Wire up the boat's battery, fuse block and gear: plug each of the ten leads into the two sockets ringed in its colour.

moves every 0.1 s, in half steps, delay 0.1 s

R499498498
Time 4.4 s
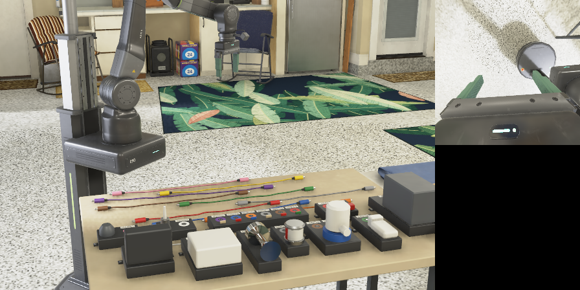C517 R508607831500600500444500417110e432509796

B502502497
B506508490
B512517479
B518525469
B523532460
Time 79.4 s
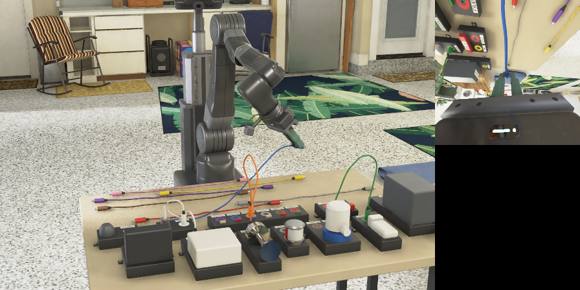C517 R558629669557580520455509589013e507553744

R462408519464482544500
R459408521464482544500
R455410522465480546500
R451412524465480546500
R449414524466482546500
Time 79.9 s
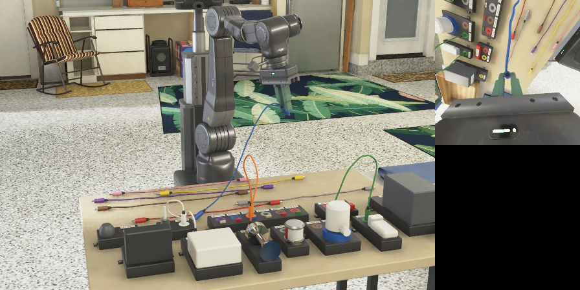C517 R548603674516599495435514575013e503548763

R445416528465482546500
R441420530464480544500
R434424535466482544500
R427432540469484540500
R414454549479490528500
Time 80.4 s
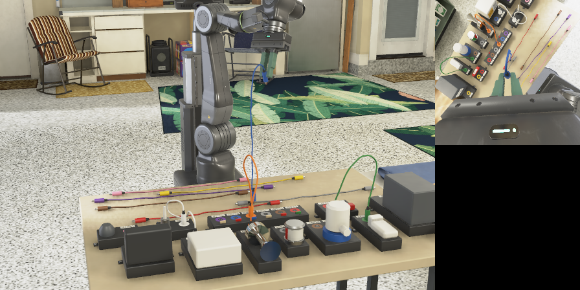C517 R532580682479590462419506558013e493547778

R402478556489494515500
R399504555
R407526541501498502500
R434552490500494500500
R460570438500490500500
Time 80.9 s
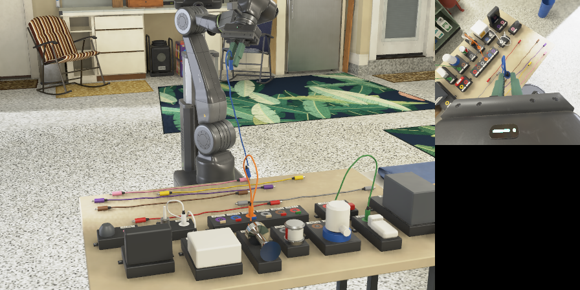C517 R507577695470582450414500552013e475552797

R481578409501488502500
R493576400500488500500
R496574398500488500500
R497574400500486500500
R496572398498486501500
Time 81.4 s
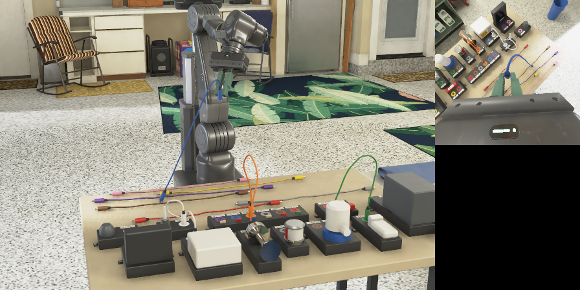C517 R500597673476582448409500542013e488549791

R496572398497486499500
R496570398499486498500
R496568396500488500500
R497568394498488501500
R497568394497486499500
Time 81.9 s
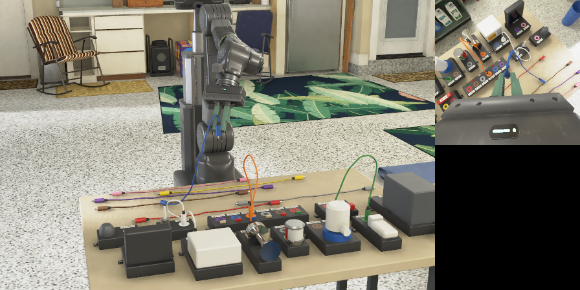C517 R499616646482582446405500531013e498548766

R495564395499486498500
R494562393500488500500
R496562392498488501500
R496562392498486501500
R497564396497486499500
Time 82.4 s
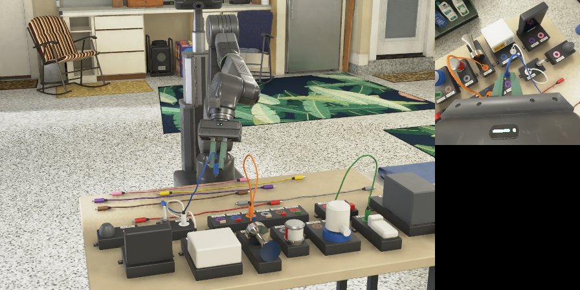C517 R497634617489582444402500519013e503555737

R498568402499488498500
R497576422500490500500
R498580445498494501500
R502570471
R502556493
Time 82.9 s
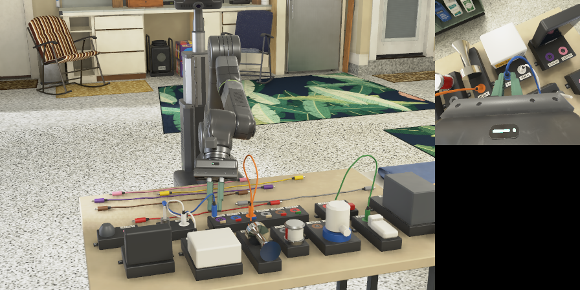C517 R496654594495582443400500509013e504568712

R501532502
R501510502
hold
hold
hold
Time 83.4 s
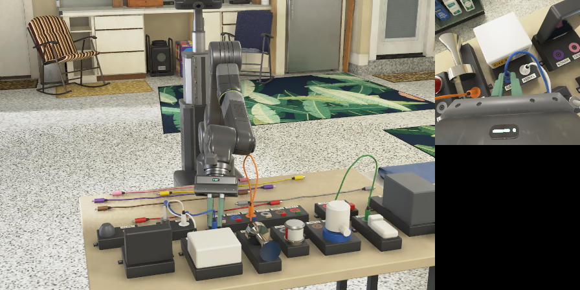C517 R496662593495582442400500509013e504571708

hold
R501506502
R501516502
R501518502
R501516502
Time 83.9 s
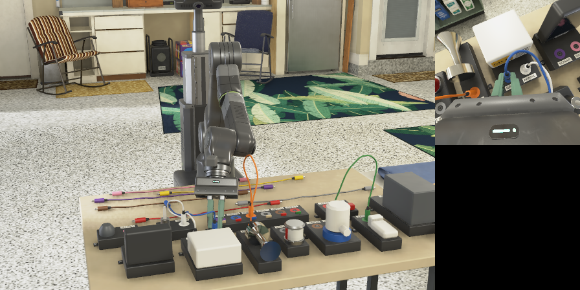C517 R496664593495582442400500509013e504572707

R499516503
R500522504
R501530502
R501532502
hold
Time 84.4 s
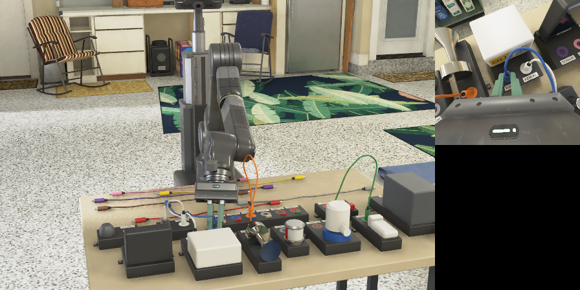C517 R496666593495580441400500509013e505573706

R501524502
hold
hold
R501510502
R501498502506500498511
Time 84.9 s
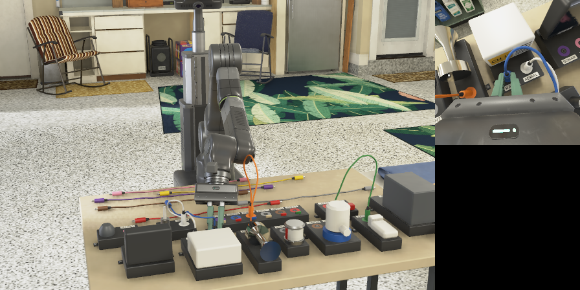C517 R496667593495580440400500509013e505573706

R501496502
hold
hold
hold
hold
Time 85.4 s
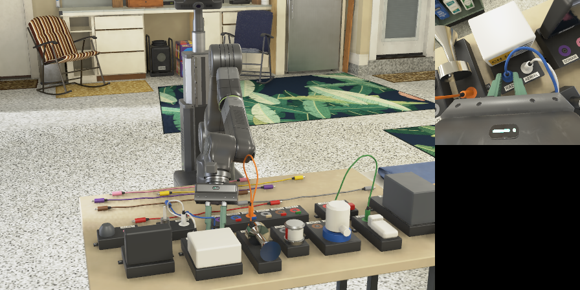C517 R496667593495582442400500509024e504573706

hold
R502478516504498500500
R501458534509496501500
R490454556522492500500
R479466573538488498500
R469478583547486499500
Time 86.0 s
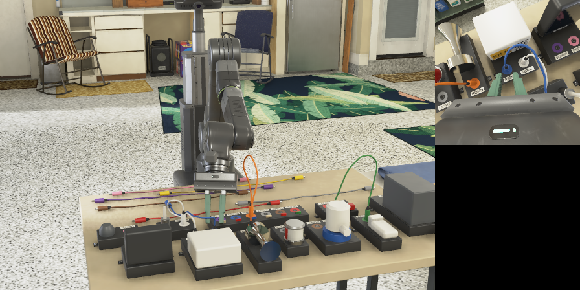C517 R495661600497586450400499505024e503568712

R460490593551484499500
R452498596554482500500
R450502595555482504500
R450506595554484506500
R450508595552484507500
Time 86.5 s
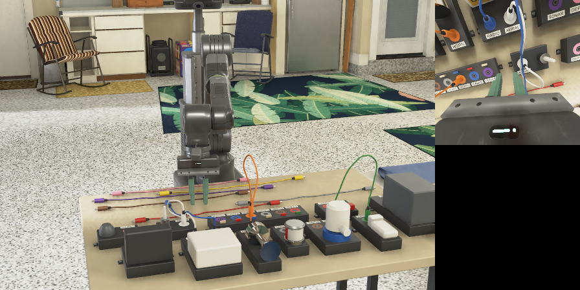C517 R484658624501600494401500490024e497567713

R447510594553482509500
R447512594554482511500
R447514594553484514500
R448516592551484514500
R454516585549484515500
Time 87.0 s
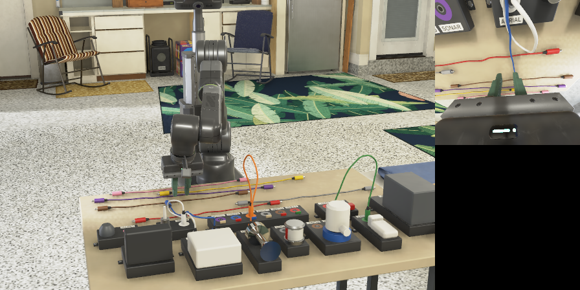C517 R470661649489591541403500474024e494571708

R460520574542486514500
R471528552528490510500
R482532531518494508500
R493522514
R498508505
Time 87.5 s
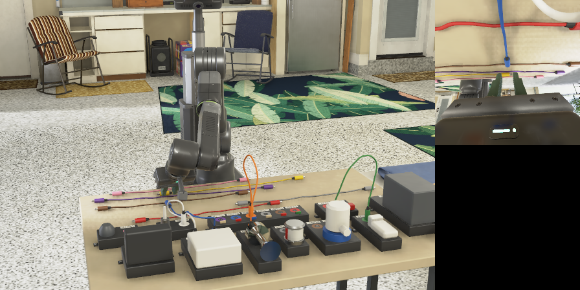C517 R460667665475572565407500464024e493576702

hold
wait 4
R503498501
hold
hold
hold
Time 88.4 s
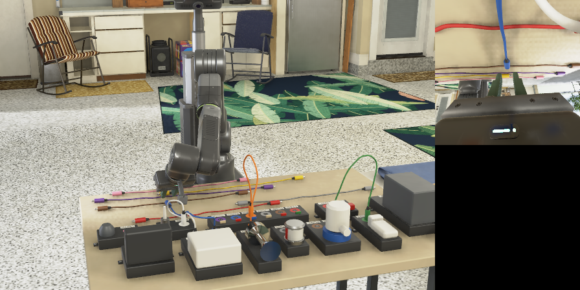C517 R460668665474571566407500463024e493576702

R501518504501502502500
R501534504501504502500
R501534504500504500500
R501522502
R501512502
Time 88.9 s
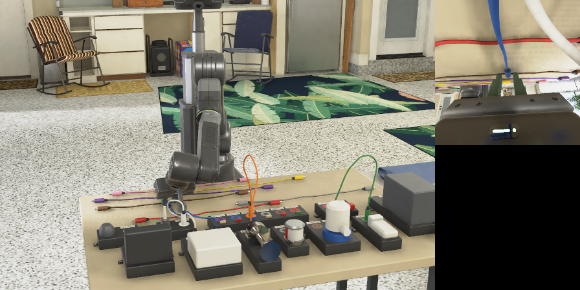C517 R460675666476570567406500466024e493579699

hold
hold
R501498502500500500476
hold
hold
hold
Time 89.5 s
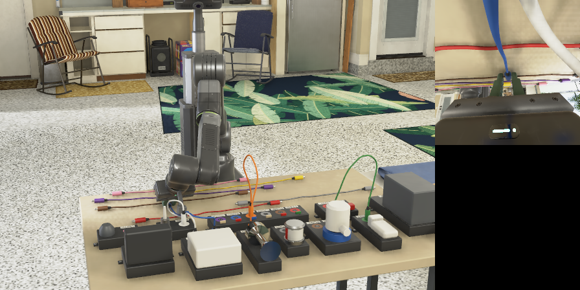C517 R460676666476570567406500466013e493580698

hold
hold
R506472498493498498500
R514448492485498495500
R534450478470496488500
R553464460454492482500
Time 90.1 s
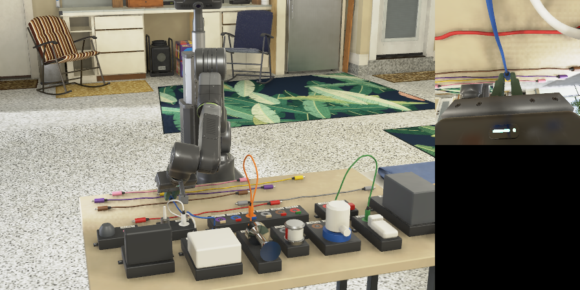C517 R464668663478579557407500464013e494573706

R566470450444490477500
R571476446440490474500
R574480443440488472500
R575482440441488470500
R576484442441490470500
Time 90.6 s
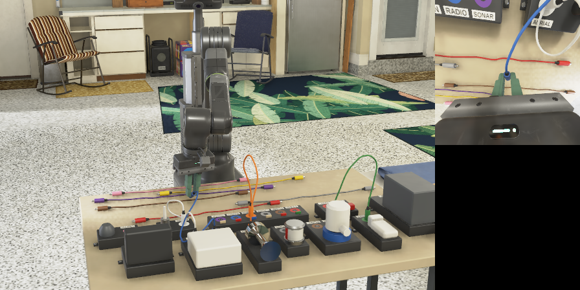C517 R481662649494599511411500455013e497562722

R576486442440490468500
R576488442442488467500
R574490443444488466500
R571492446448490467500
R561498454453492469500
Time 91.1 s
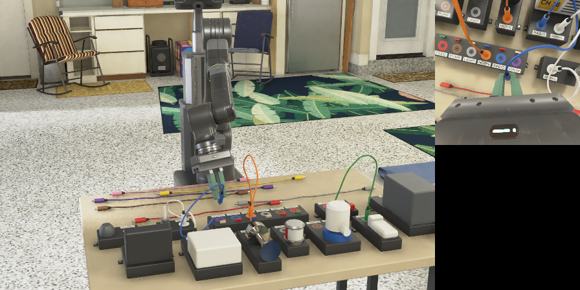C517 R502659633526588460416500446013e498556733

R544514465465494477500
R528526478477496485500
R513522490488498492500
hold
hold
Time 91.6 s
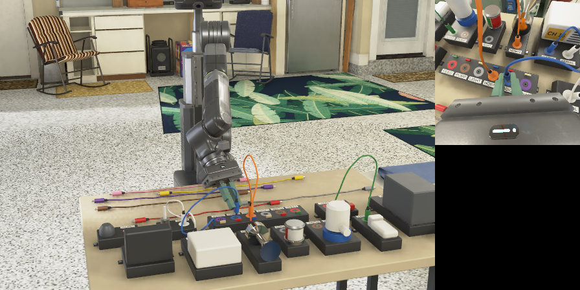C517 R511663626540571442418500443013e497558729

hold
hold
R498502501
R498506501
R498510501
R501512502
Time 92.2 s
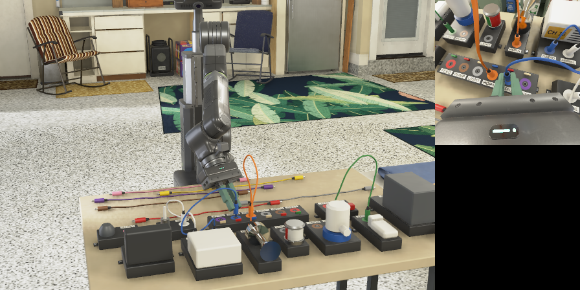C517 R510664626540571442418500443013e496558728

R501508502
hold
hold
R501512502
R501522502
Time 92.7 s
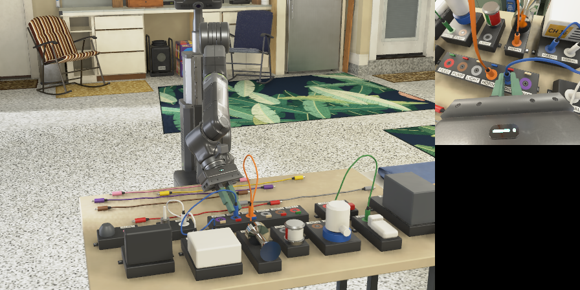C517 R510665626540571442418500443013e496559727

R501526502
R501528502
R501524502
hold
hold
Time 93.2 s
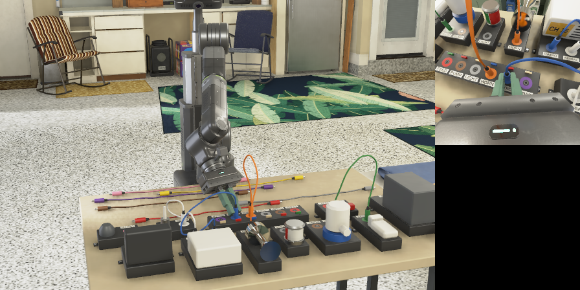C517 R510667626541569441418499443013e496559726

R501510502
R501500502505498502511
R501496502
hold
hold
hold
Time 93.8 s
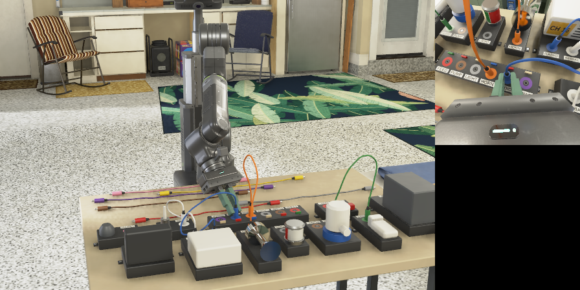C517 R510667626541571443418500442024e496559726

hold
hold
hold
R491482516506496504500
R482466531512490508500
R484466534520480518500
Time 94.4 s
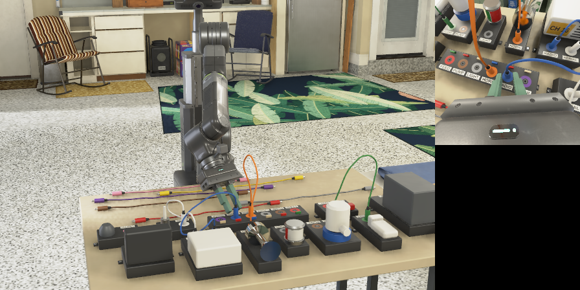C517 R509664628541574446420500440024e496558728

R490476534530472527500
R496482538536466535500
R498486544538464541500
R503492546535462544500
R508496546531462546500
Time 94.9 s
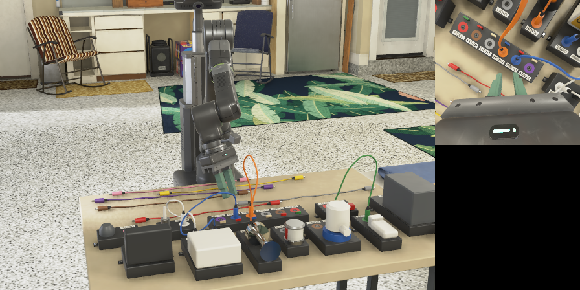C517 R507659638525595481441500419024e499557731

R512502547528462549500
R514504546524462551500
R515506544521462552500
R515506544516462552500
R515508544512462553500
